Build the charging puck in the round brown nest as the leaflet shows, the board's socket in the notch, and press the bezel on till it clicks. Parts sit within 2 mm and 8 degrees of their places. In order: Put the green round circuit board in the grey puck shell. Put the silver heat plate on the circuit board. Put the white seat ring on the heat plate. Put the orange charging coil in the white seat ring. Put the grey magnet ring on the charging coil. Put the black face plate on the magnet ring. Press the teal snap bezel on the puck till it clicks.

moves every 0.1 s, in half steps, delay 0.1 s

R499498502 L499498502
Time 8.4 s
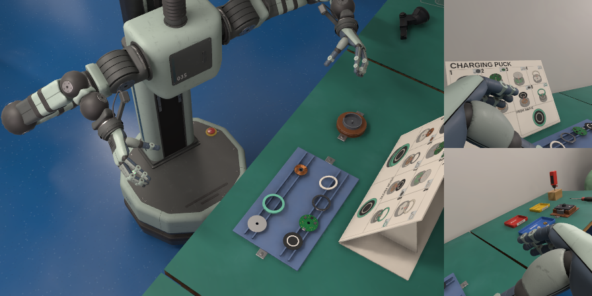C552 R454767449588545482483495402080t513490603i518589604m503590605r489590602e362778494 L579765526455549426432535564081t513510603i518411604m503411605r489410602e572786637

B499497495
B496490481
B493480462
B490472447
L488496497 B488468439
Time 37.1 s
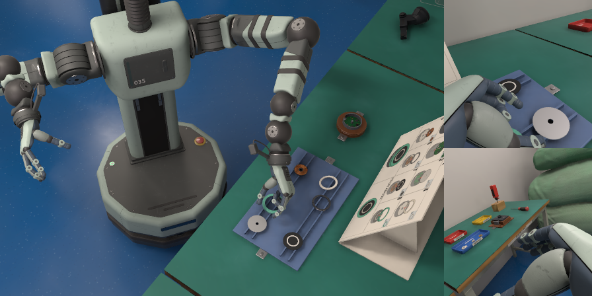C552 R395767452579545459456495410080t513490603i518589604m503590605r489590602e319778521 L526810442450573454432500574027t513488605i513434605m505463562r491466555e553753547

L488502488
L480508481
L476514474500498500500
L479518478
L485520485
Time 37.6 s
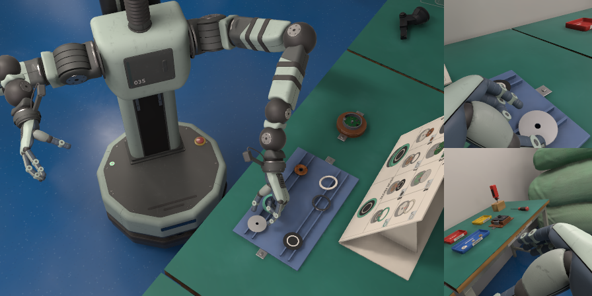C552 R395767452579545459456495410080t513490603i518589604m503590605r489590602e319778521 L522813437450573454432500573027t513488605i513434605m505463562r491466555e549754540

L493516495
L498512499
hold
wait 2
Lt500496500i500503500
Lt500495500i500505500
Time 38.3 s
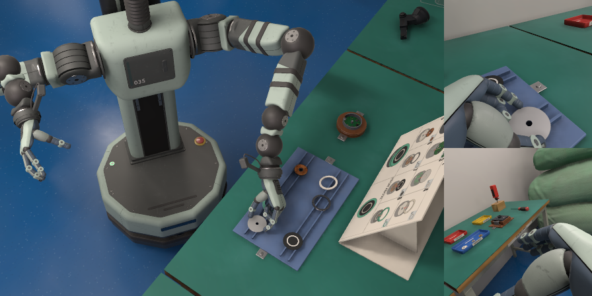C552 R395767452579545459456495410080t513490603i518589604m503590605r489590602e319778521 L521816435450573453432500573027t513488605i513433605m505463562r491466555e549755538

hold
Lt499495500i499499500
Lt499500500i499501500
Lt500495499i500505499m500500499r500500499
Lt500493499i501509499m500500497r500500497
hold
L499498502m500500497
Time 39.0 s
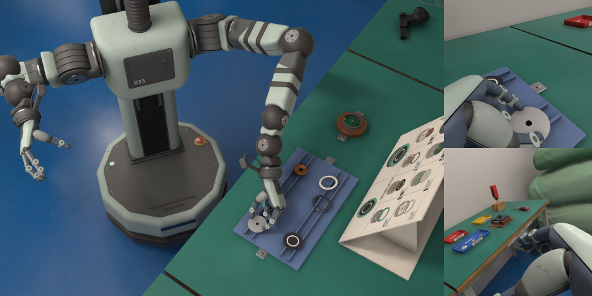C552 R395767452579545459456495410080t513490603i518589604m503590605r489590602e319778521 L521816435450573453432500573021t513484605i513437605m505463560r491466553e549755538

L499492502m500500497r500500498
L499482502t500494499i500507499r500500498
L499470502t500496499i500505499m500500498r500500498
L501472503r500499499
hold
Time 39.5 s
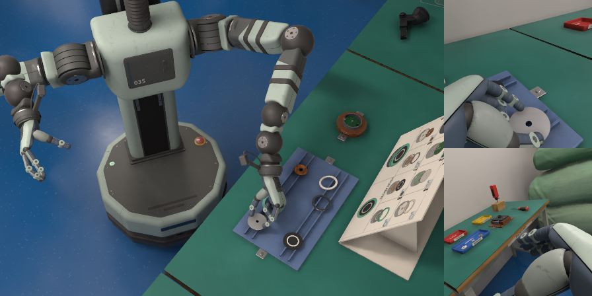C552 R395767452579545459456495410080t513490603i518589604m503590605r489590602e319778521 L520811436450573453432500573022t513485605i513438605m505463556r491466551e548753539

hold
hold
L506494507
L511488516500498500500
L524484530500494500500
L536484542500492500500e526504542
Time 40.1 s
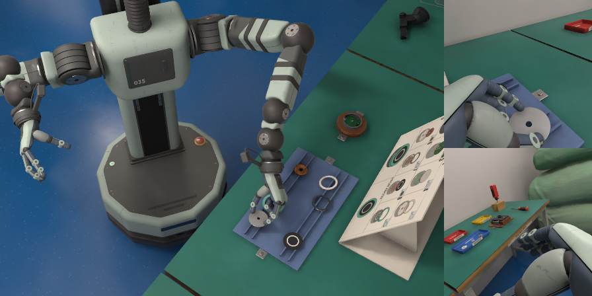C552 R395767452579545459456495410080t513490603i518589604m503590605r489590602e319778521 L522810437451573453431500572022t513485604i513438605m505463556r491465550e550752542

L549484558500490500500
L559486571500486500500
L566486579501480498500
L569488582501476498500
L569490582503474499500
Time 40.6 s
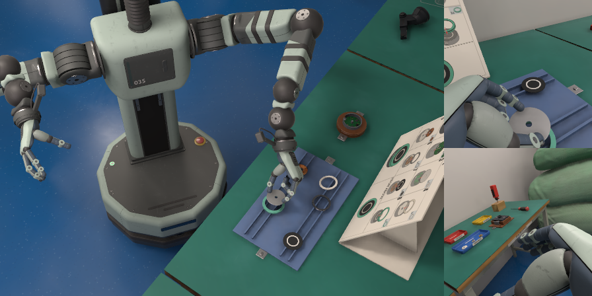C552 R395767452579545459456495410080t513490603i518589604m503590605r489590602e319778521 L537806455458574447422500562022t513485604i513438605m505463556r491465550e559754562

L567492581502470501500
L567494581503466499500t500494499m500500501
L565494580503464499500t500493499i500506499
L565496580503464499500m500500499r500500499
L565496580501464498500t500492499i501507499
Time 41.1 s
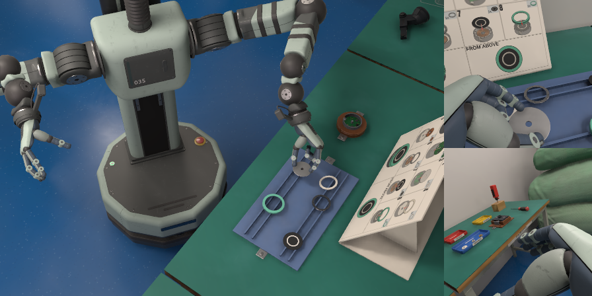C552 R395767452579545459456495410080t513490603i518589604m503590605r489590602e319778521 L556805476475574438407500536022t513485604i513438605m505463557r491465550e562760580

L567498581501462498500r500499498
L567498581503464499500m500499499
L567498581503468499500m500499499
L563500575503472499500
L548502556501480498500
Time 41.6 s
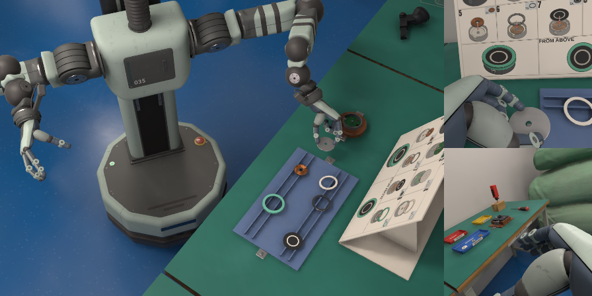C552 R395767452579545459456495410080t513490603i518589604m503590605r489590602e319778521 L574804497496575434400500506022t513484604i513438605m505462555r491464548e563774592

L531500535501488498500
L522500525501492498500t500493499i500506499
L520498524501494498500t500495499i500504499m500500501r500501501
L519500526503494499500m500501501
L519500526502494501500m500501502r500501502
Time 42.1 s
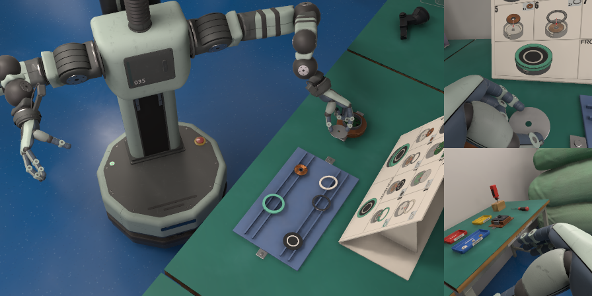C552 R395767452579545459456495410080t513490603i518589604m503590605r489590602e319778521 L582805506503576435400501497022t513484604i513437605m505462555r491465549e562780597

L519498526500494500500
L530502537500492500500
L541506551500490500500e485512544
L543508551500490500500
L536510544501494498500
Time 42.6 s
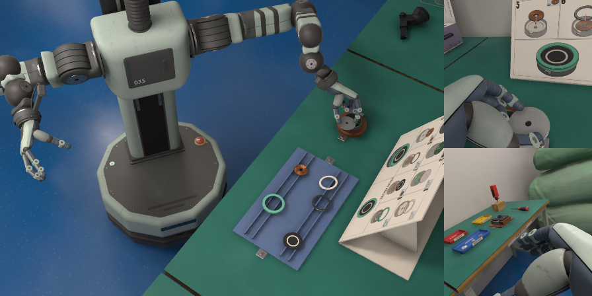C552 R395767452579545459456495410080t513490603i518589604m503590605r489590602e319778521 L591806516507576436401500489022t513484604i513437605m505463557r491465550e559783606

L523510527
L511512516500498500500e492504518
L504508506e497492512
Le498494504
L499498502
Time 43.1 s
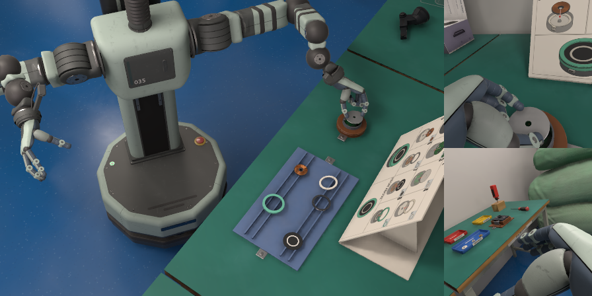C552 R395767452579545459456495410080t513490603i518589604m503590605r489590602e319778521 L595809521509576436401501487022t513484604i513437605m505463557r491465550e557784610

hold
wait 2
L497498501
L496498500
hold
hold
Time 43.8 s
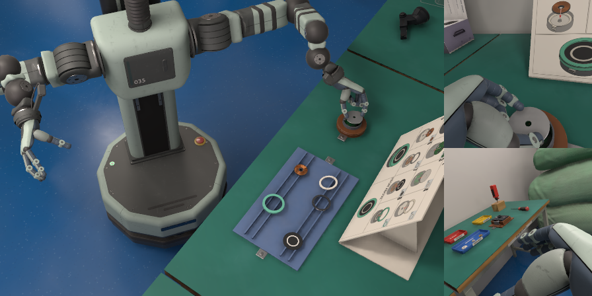C552 R395767452579545459456495410080t513490603i518589604m503590605r489590602e319778521 L595809521509576436401501487022t513484604i513437605m505463557r491465550e557784610

hold
L498506499
L496510498498500499500
L497512501
L499512502
L499508502
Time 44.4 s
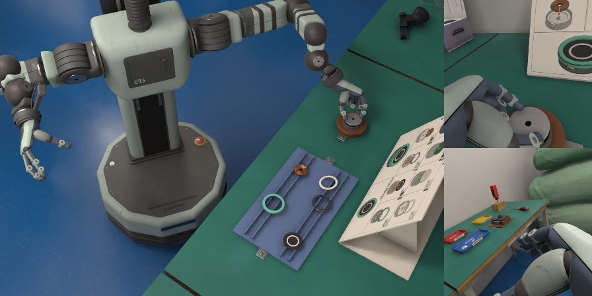C552 R395767452579545459456495410080t513490603i518589604m503590605r489590602e319778521 L595811521509576435401501487022t513484604i513437605m505463557r491465550e557784611

hold
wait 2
L499496502
L499496502502500501500
hold
hold
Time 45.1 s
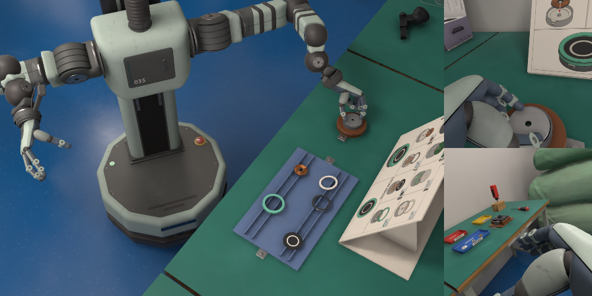C552 R395767452579545459456495410080t513490603i518589604m503590605r489590602e319778521 L595812521509576436401501487022t513484604i513437605m505463557r491465550e557784611

hold
Lt500496500i500504500m500500501r500500501
Lt500499500i500501500m500500503r500501502
Lt500503500i500498500m500500505r500501504
Lt500504500i500496500m500500505r500501504
Lm500500503r500500503
hold
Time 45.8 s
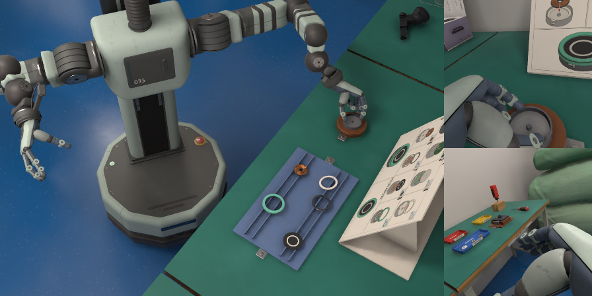C552 R395767452579545459456495410080t513490603i518589604m503590605r489590602e319778521 L595812521509576436401501487025t513486604i513435605m505464562r492467555e557784611

hold
Lt500502500
L497496501
L497492501
L497486501
L499480502
L499482502
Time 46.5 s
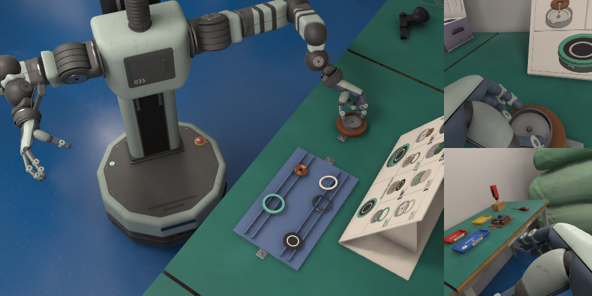C552 R395767452579545459456495410080t513490603i518589604m503590605r489590602e319778521 L594810521509576436401500487027t513488604i513433605m505464562r491466555e557784610

hold
hold
hold
L496492494t500502500i500498500
L491486485498500499500
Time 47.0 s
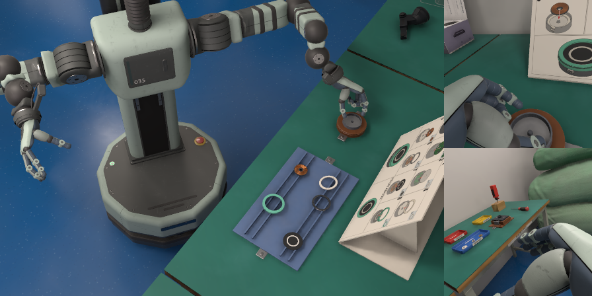C552 R395767452579545459456495410080t513490603i518589604m503590605r489590602e319778521 L594808521509576436401500487027t513488604i513433605m505464562r491466555e557784609

L479484469496502498500
L467488451495504496500
L455494433491508492500
L445500420485510485500
L440504411480514481500
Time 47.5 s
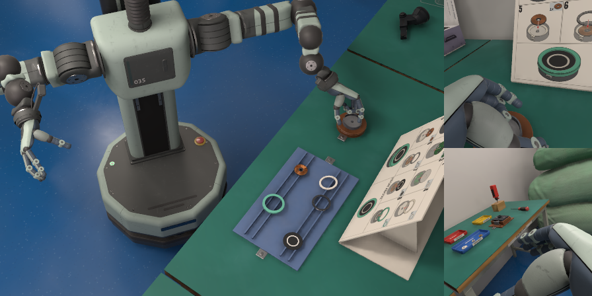C552 R395767452579545459456495410080t513490603i518589604m503590605r489590602e319778521 L586805507510572431401505491030t513490604i513432605m505464562r491466555e562779598

L439508408478516480500
L441514414479514482500
L446518422482512486500
L456520435487510490500
L467520451491506492500
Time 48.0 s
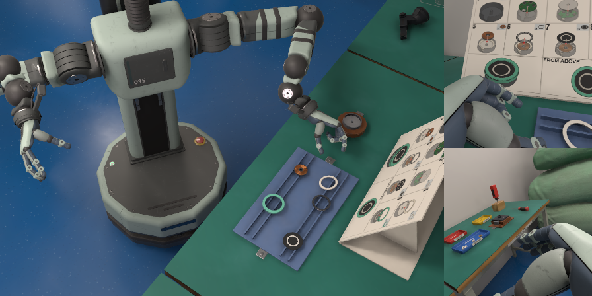C552 R395767452579545459456495410080t513490603i518589604m503590605r489590602e319778521 L572809484511558419402520501030t513490604i513432605m505464562r491466555e564777585

L479518469
L487516484496502498500
L493508495
hold
hold
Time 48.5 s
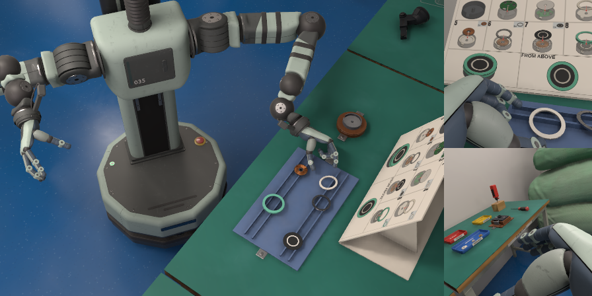C552 R395767452579545459456495410080t513490603i518589604m503590605r489590602e319778521 L568813477511555417403523502030t513490604i513432605m505464562r491466555e565777582

hold
L501498494
L503498484502500501500
L506500472505500504500e500498461
L508504466507500505500
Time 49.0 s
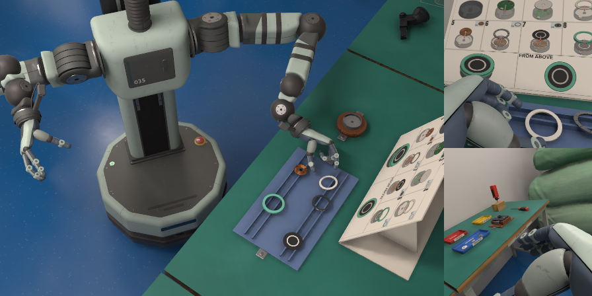C552 R395767452579545459456495410080t513490603i518589604m503590605r489590602e319778521 L568813474510556418402522503030t513490604i513432605m505464562r491466555e565777577

L506510470505500504500
L505512478
L505514489502498501500
L502510494
L501504498500500500500
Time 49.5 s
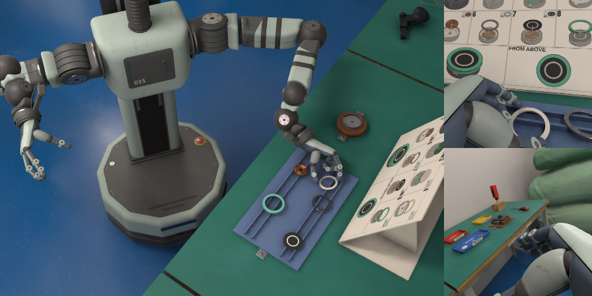C552 R395767452579545459456495410080t513490603i518589604m503590605r489590602e319778521 L570816468510559419402520503030t513490604i513432605m505464562r491466555e564777571

hold
hold
hold
Lt500496500i500503500
Lt500492500i500507500
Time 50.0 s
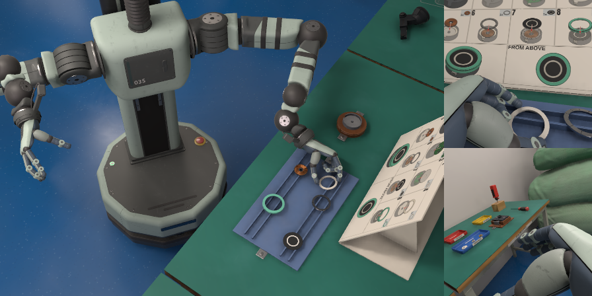C552 R395767452579545459456495410080t513490603i518589604m503590605r489590602e319778521 L570816468509558419402520503029t513489604i513432605m505464562r491466555e565777571

Lt500489500i500510500
Lt500497500i500503500
L501500503t500496499i500504499m500500498r500500498
Lt500497499i500503499m500500497
L499496502r500500497
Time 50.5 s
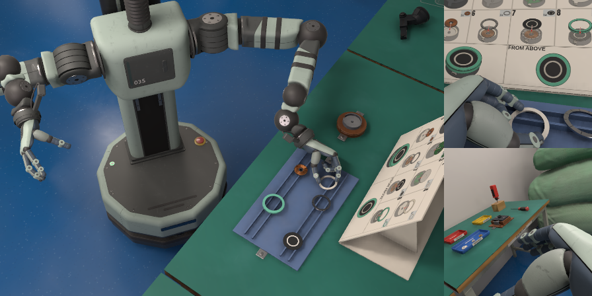C552 R395767452579545459456495410080t513490603i518589604m503590605r489590602e319778521 L570816468509558419402520503022t513484604i513437605m505463561r491466554e565777571

L498490504m500500497
L497480503r500500498
L497472501r500499498
L497476501
L499488502
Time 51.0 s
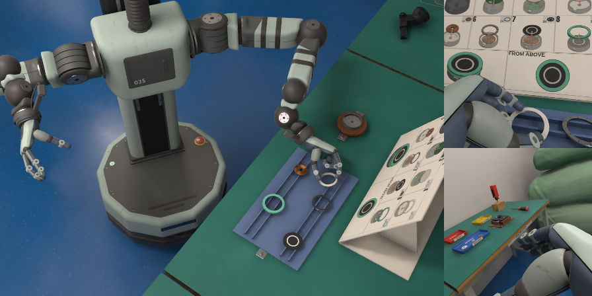C552 R395767452579545459456495410080t513490603i518589604m503590605r489590602e319778521 L570812469509558419402520503022t513484604i512437605m505463558r491465551e564776571

hold
hold
L503490508
L506484516501498503500
L514478532
L522478549503498503500
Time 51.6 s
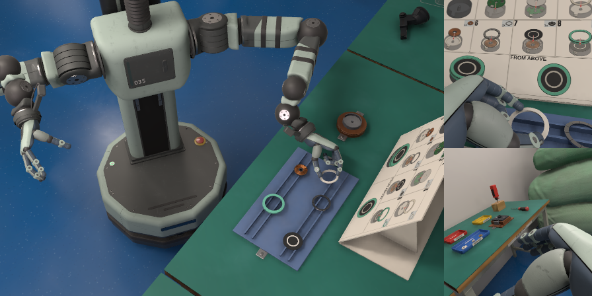C552 R395767452579545459456495410080t513490603i518589604m503590605r489590602e319778521 L570809471509559420402518502022t513484604i512437605m505463558r491465551e565775574

L533480571506494507500
L542482585507492509500
L545486593510490513500
L547490599512488514500
L547494599512486514500
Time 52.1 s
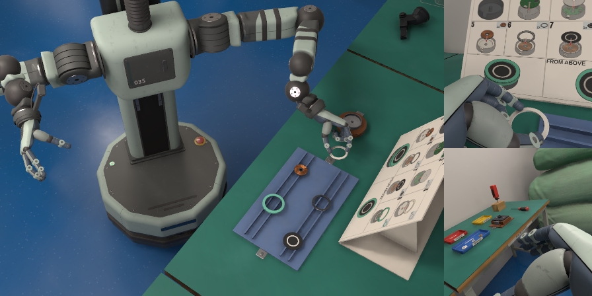C552 R395767452579545459456495410080t513490603i518589604m503590605r489590602e319778521 L580805492509564424401510497022t513484604i512437605m505463558r491465551e563777593

L546498596512488514500
L542502585509490510500
L537506577506492507500
L530512563505496504500
L522514549503498503500e479514543
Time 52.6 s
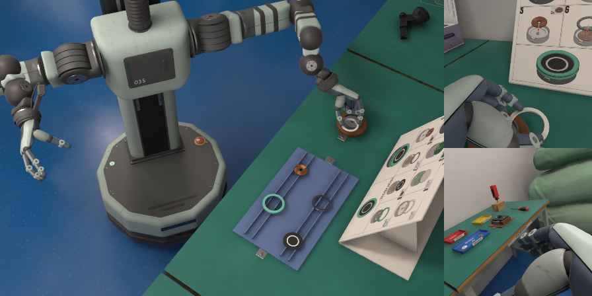C552 R395767452579545459456495410080t513490603i518589604m503590605r489590602e319778521 L592806515509571430401501488022t513484604i512437605m505463558r491465551e558784609

L515516530
L506514516
L501508507
hold
hold
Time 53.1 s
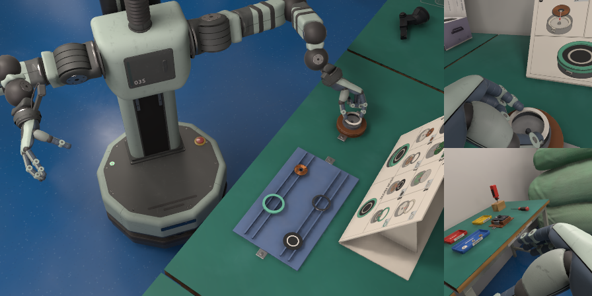C552 R395767452579545459456495410080t513490603i518589604m503590605r489590602e319778520 L594810521509572431401500487022t513484604i512437605m505463558r491465551e555785614

hold
L497502501
L497504501
L497506501501500498500
L499506502
hold
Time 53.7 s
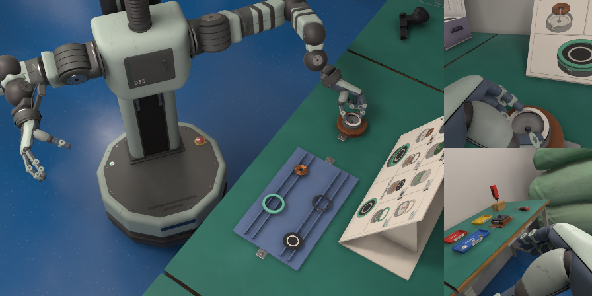C552 R395767452579545459456495410080t513490603i518589604m503590605r489590602e319778520 L594811520509572431401501487022t513484604i512437605m505463558r491465551e555785614

L499500502
hold
hold
Lt500498500r500500501
Lt499500500i501500500m500500502r500501502
Lt499503500i500498500m500500504r500501504
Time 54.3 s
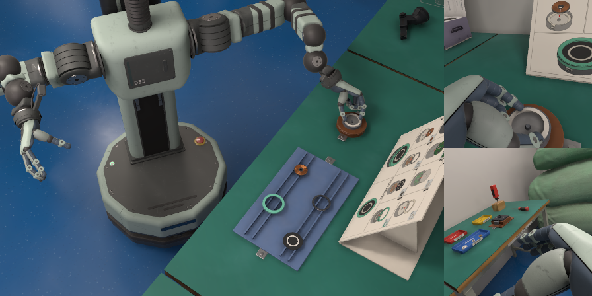C552 R395767452579545459456495410080t513490603i518589604m503590605r489590602e319778520 L594812520510572431401501487022t513484604i513437605m505464558r492465552e555785614

Lt500503500i500496500m500500504r500501504
Lt500503500i500497500
Lt500503500
L499496502
L499492502
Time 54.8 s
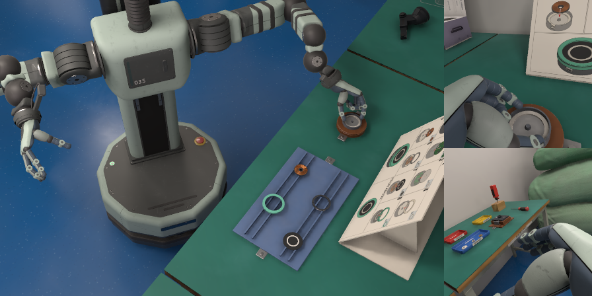C552 R395767452579545459456495410080t513490603i518589604m503590605r489590602e319778520 L594811521510572431401501487027t512488604i513434605m505464562r492466555e555785614

L499486502
L499480502
L499482502
hold
hold
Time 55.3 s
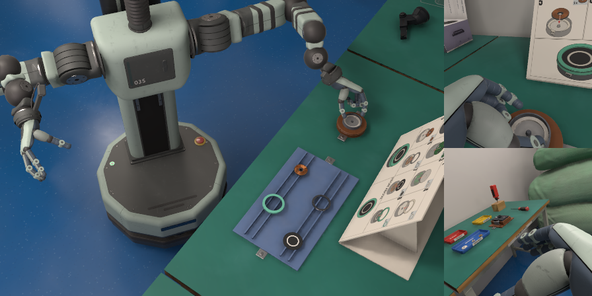C552 R395767452579545459456495410080t513490603i518589604m503590605r489590602e319778520 L594808521510572431401501487027t512488604i513434605m505464562r492466555e555785613

hold
L494492498t500497500i500503500
L488486493t501486498i501513498m500500499r500500499
L476484481500502500500t500498500i500501500m500500501r500499500
L461486470500506500500t500493499i500506499m500500501
L447488457500514500500t499504501i499496501m500500501r500500501
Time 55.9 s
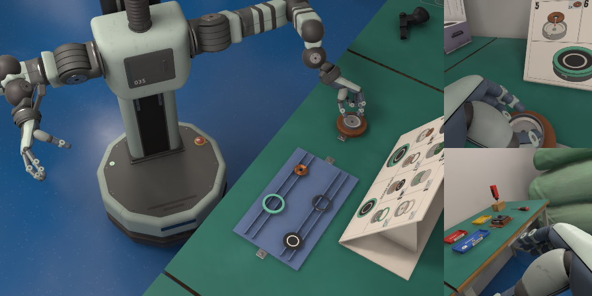C552 R395767452579545459456495410080t513490603i518589604m503590605r489590602e319778520 L591806517509572431401501488017t513481604i513440605m505464562r492466555e558783609

L437490449500520500500t500503501
L431494444500526500500
L429498443501532503500
L431502444501536503500t500501500i500499500
L433506443502536501500
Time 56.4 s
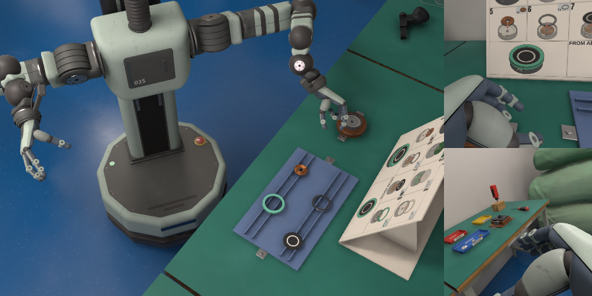C552 R395767452579545459456495410080t513490603i518589604m503590605r489590602e319778520 L573804503492572431401500511021t513484605i513437605m505464563r492466556e561779600

L434510446500530500500
L437512449500524500500
L448514460500516500500
L461516470499510502500
L475516483499506502500
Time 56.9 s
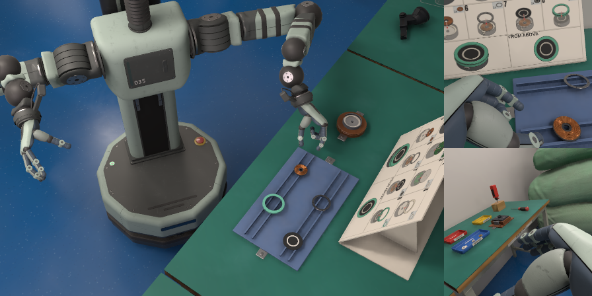C552 R395767452579545459456495410080t513490603i518589604m503590605r489590602e319778520 L558807490478573435405500532022t512484605i513437605m505464563r492466556e563777592

L489514491500504500500
L496508498
hold
hold
L499498493
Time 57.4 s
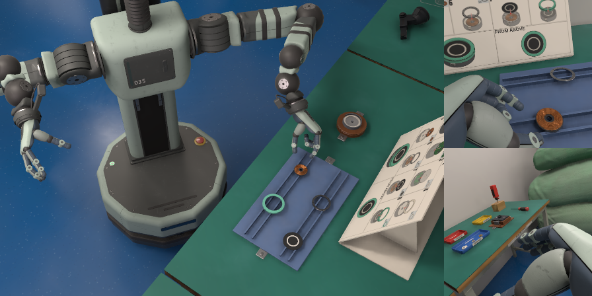C552 R395767452579545459456495410080t513490603i518589604m503590605r489590602e319778520 L554811488476573436406500535022t512484605i513437605m505464563r492466556e564776589

L496500483
L492506473
L492512468
L493516471
L495518481
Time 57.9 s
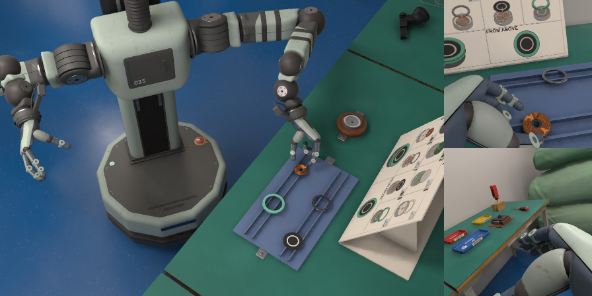C552 R395767452579545459456495410080t513490603i518589604m503590605r489590602e319778520 L553813480476573436406500535022t512484605i513437605m505464563r492466556e565775582

L498516490
L499512497
L500506500
hold
hold
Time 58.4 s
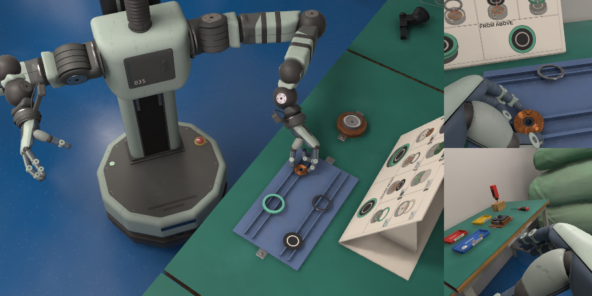C552 R395767452579545459456495410080t513490603i518589604m503590605r489590602e319778521 L553816479476573436406500535022t512484605i513437605m505464563r492466556e565775580

hold
Lt500496500i500503500
Lt500492500i500507500
Lt500490500i500510500
L499498502t500499500i500501500
Lt500493498i501507498m500500498r500500498
Lt500492498i501508498m500500497
L499498502t500494499i501507499r500500497
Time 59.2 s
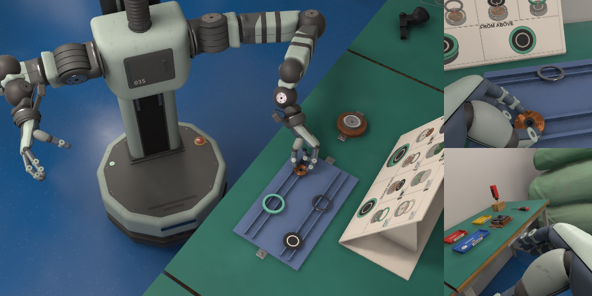C552 R395767452579545459456495410080t513490603i518589604m503590605r489590602e319778521 L553815479476573436406500535013t513478605i513442605m505464562r492466555e565775580

L499490502t500493499m500500497
L499480502t500494499m500500497r500500498
L499472502i500504499r500500498
L499476502t500498500i500501500r500499498
Lt499502501i499498501m500500505r500500504
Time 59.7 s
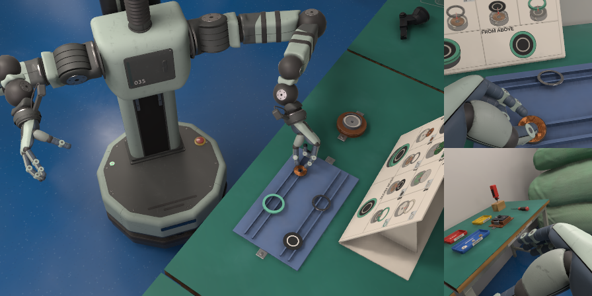C552 R395767452579545459456495410080t513490603i518589604m503590605r489590602e319778521 L553811479476573436406500535004t513472604i514448604m505464557r492466551e565774580

L500496500
Lt500496499i500504499m500500503r500500502
Lt500499500i500501500m500500501r500500501
L499498502t500503500i500498500
L499492508t499508501i499493501
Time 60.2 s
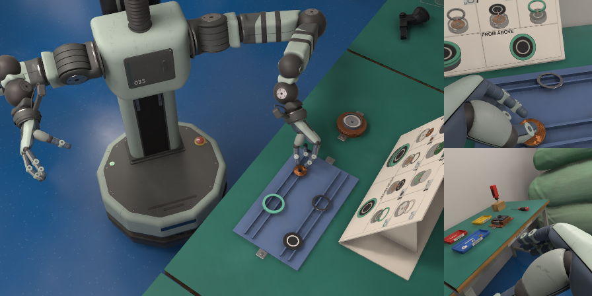C552 R395767452579545459456495410080t513490603i518589604m503590605r489590602e319778520 L553811479476573436406500535004t513473604i513448605m505464562r492466555e565773580

L499486513t500510500i500491500
L496486520496492500500t500509500i500491500
L494492524493484501500i500494500
L493498525490478502500
L494502524489476504500
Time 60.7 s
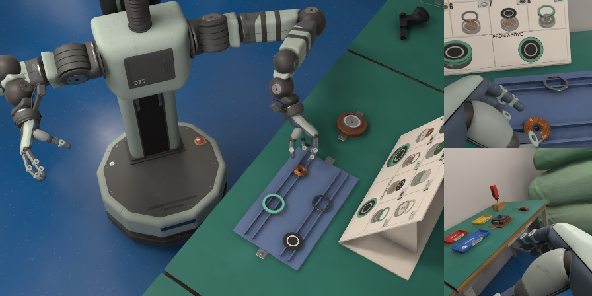C552 R395767452579545459456495410080t513490603i518589604m503590605r489590602e319778521 L552808483482570431403500526021t512484604i513437605m505464562r492466555e564773580

L496502520490478502500t500501500
L497504518491480501500
L496506514493486501500
L498508510496492500500
hold
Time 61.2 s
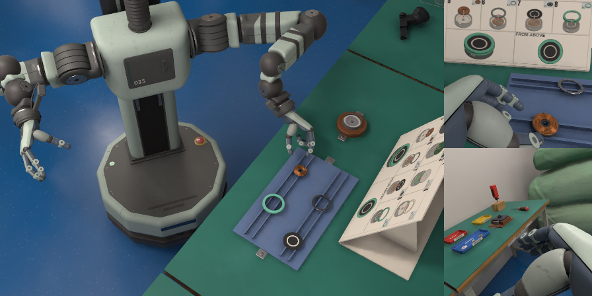C552 R395767452579545459456495410080t513490603i518589604m503590605r489590602e319778520 L551810487492564424401500511022t512484604i513437605m505464562r492466555e564771575

hold
hold
hold
L501500494e498486495
L501502483
L501508472499498502500
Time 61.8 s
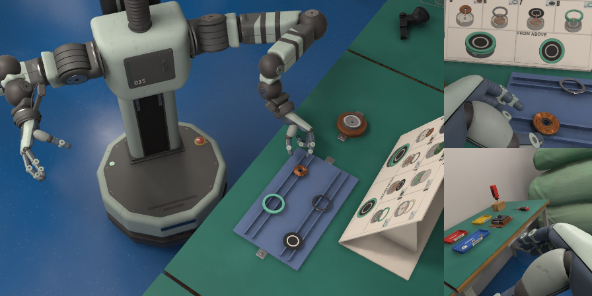C552 R395767452579545459456495410080t513490603i518589604m503590605r489590602e319778520 L552810485492564424401501511022t512484604i513437605m505464562r492466555e564769574

L501516468e496488470
L502518470e495486476
L502518481
L499516491
L501512498
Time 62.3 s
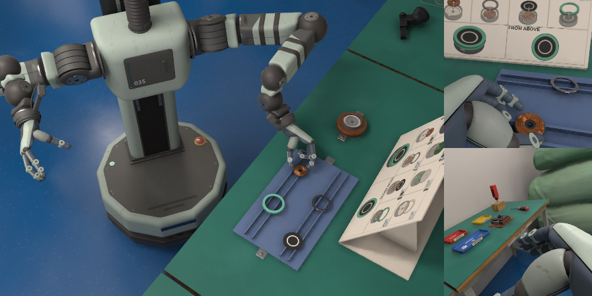C552 R395767452579545459456495410080t513490603i518589604m503590605r489590602e319778520 L552815479492564424400500510022t512484604i513437605m505464562r492466555e563768568

L500506500
hold
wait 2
Lt500496500i500504500
Lt500493500i500507500
Lt500490500i500510500
